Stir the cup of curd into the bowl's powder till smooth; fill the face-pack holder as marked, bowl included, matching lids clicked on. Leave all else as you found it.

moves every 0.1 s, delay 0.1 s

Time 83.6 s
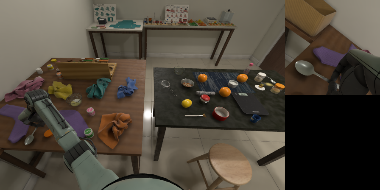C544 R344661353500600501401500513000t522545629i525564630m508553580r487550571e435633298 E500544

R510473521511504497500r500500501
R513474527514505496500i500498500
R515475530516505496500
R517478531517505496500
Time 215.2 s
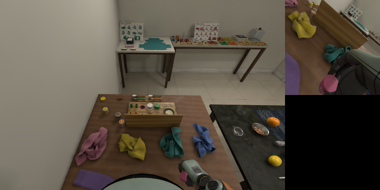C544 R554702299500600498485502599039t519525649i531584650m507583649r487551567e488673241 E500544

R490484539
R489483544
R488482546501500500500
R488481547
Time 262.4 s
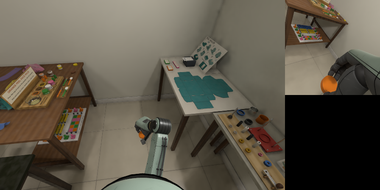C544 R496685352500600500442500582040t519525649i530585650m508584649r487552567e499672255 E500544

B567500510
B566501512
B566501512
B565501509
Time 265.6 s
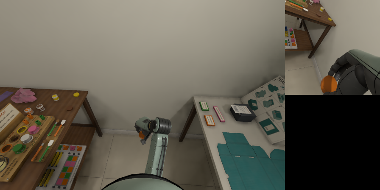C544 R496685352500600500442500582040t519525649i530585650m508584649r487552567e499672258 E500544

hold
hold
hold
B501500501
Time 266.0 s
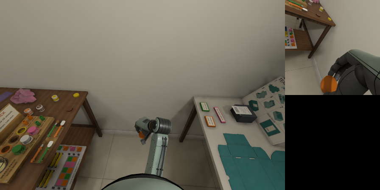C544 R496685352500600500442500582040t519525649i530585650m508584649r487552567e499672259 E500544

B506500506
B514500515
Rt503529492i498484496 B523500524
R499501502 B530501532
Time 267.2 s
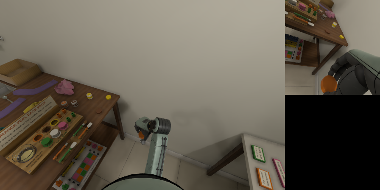C544 R495685352500600500442500582040t519526649i530585650m508584650r487552567e500672255 E500544

B560504561
B558503559
B554503556
B550503554
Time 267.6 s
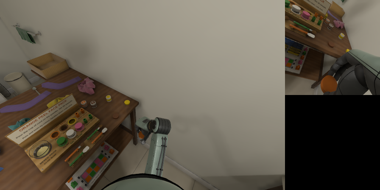C544 R496685351500600500442500582040t519526649i530585650m508584650r487552567e500672255 E500544

B545503548
B539502540
R500499499 B533502532
B526501526
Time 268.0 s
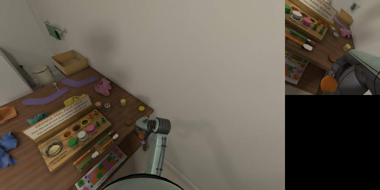C544 R496685351500600500442500582040t519526649i530585650m508584650r487552567e500672256 E500544

B518501517
R501499499 B509501510
hold
R501499498
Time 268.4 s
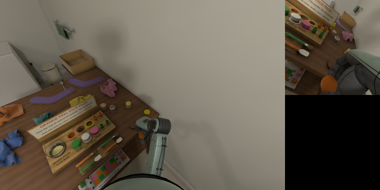C544 R496685351500600500442500582040t519526649i530585650m508584650r487552567e499672258 E500544

hold
hold
hold
hold
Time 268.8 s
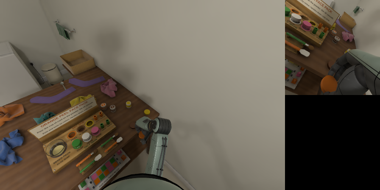C544 R496685352500600500442500582040t519526649i530585650m508584650r487552567e499672258 E500544

hold
R493499506
R485499514
R477498522500501500500
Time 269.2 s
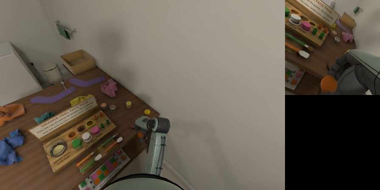C544 R494685354500600500442500582040t519526649i530585650m508584650r487552567e499672260 E500544

R471498527
R466497531500501500500
R464496533501502500500
R464496534
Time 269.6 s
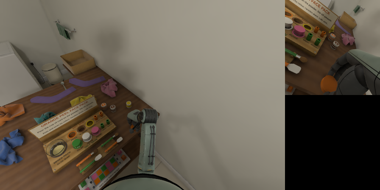C544 R480684366500600499444501583040t519526649i530585650m508584650r487552567e497670269 E500544

R464497534501501501500
R463497534
R463496534501501500500
R464496534501502500500
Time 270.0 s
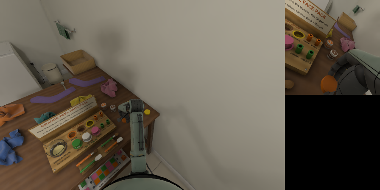C544 R464682381500600499445501584040t519526649i530585650m508584650r487552567e493666282 E500544

R464496534
R463497534501501501500
R464497534501502500500
R464496534
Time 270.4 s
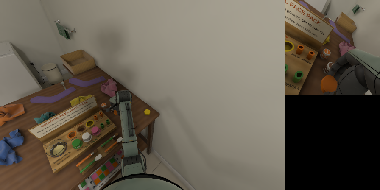C544 R448681397500600499447501585040t519526649i530585650m508584650r487552567e485658295 E500544

R463496534501501501500
R464497534501501501500
R465497534502502500500
R467496531
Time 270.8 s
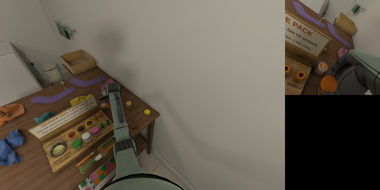C544 R432680412501600499448501586040t519526649i530585650m508584650r487552567e476648309 E500544

R470497528501501501500
R478498521501501501500
R486498514
R494499507
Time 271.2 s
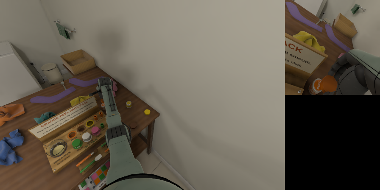C544 R420679422501600499450501586040t519526649i530585650m508584650r487552567e468635319 E500544

hold
hold
hold
hold
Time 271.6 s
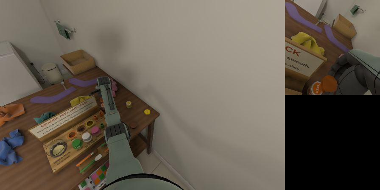C544 R419678424500600500450500587040t519526649i530585650m508584650r487552567e467633320 E500544

hold
R501500500
hold
hold
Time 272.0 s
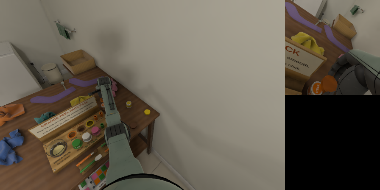C544 R419679424500600500450500587040t519526649i530585650m508584650r487552567e467633320 E500544

hold
R498509499
R496519498
R494527498
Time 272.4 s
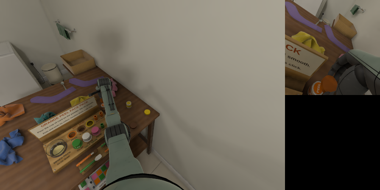C544 R418681423500600500450500587040t519526649i530585650m508584650r487552567e467633320 E500544

R494529498
R497524498
R499516499
R500508500
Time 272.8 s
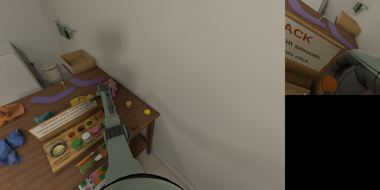C544 R417693423500600500450500587040t519526649i530585650m508584650r487552567e467634319 E500544

hold
hold
Rt502521495i498488497m500491497
Rt501507499i499496499m500497499
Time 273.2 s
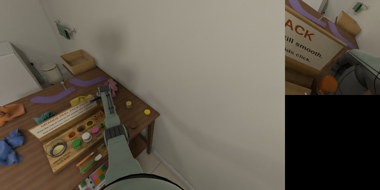C544 R417694423500600500450500587040t519526649i530585650m508584650r487552567e467634319 E500544

Rt500499500i500501500m500501500
hold
Rm500501500
Rt500499500i500501500m500501500
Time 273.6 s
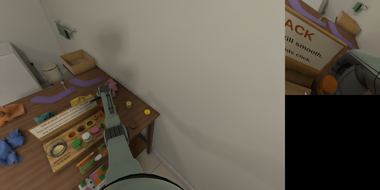C544 R417694423500600500450500587044t519523649i531587650m508585650r487552567e467634319 E500544

Rt500498500i500503500m500503500
Rt500494500i500507500m500508500r500498503
Rt500494500i500507500m500508500r500497507
Rt500496500i500504500r500497508
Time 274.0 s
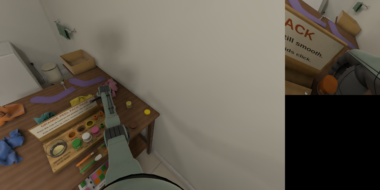C544 R417694423500600500450500587053t519520649i531592650m508591650r487551569e467634319 E500544

Rt501499500r500499507
Rr500500505
R500498500r500500504
R499492501
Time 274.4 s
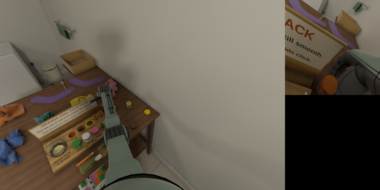C544 R417694423500600500450500587058t519517649i531594650m508595650r487549578e467634319 E500544

R499486501
R503487495
R508493487
R512498481
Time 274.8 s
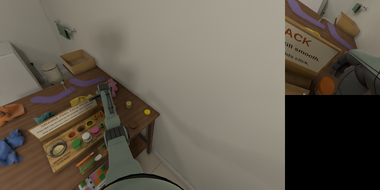C544 R418689421500600500450500587058t520518649i531594650m508595650r487549580e467635318 E500544

R512502479
R508508487
R502513497
R500516501
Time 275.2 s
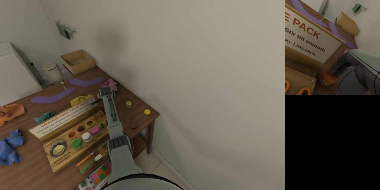C544 R421690415500600501450499587057t520517649i531594650m508594650r487549580e470644311 E500544

R501521499
R501526498
R501527498i500504501
R502521498m500503502
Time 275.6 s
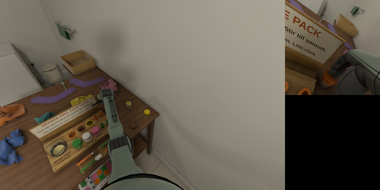C544 R420692417497600504450495586055t520518649i530591649m508592648r487549580e470645312 E500544

R502512497i501506501m500504502
R501501498i501506501m500504502
R500492500i501506501
R495491508
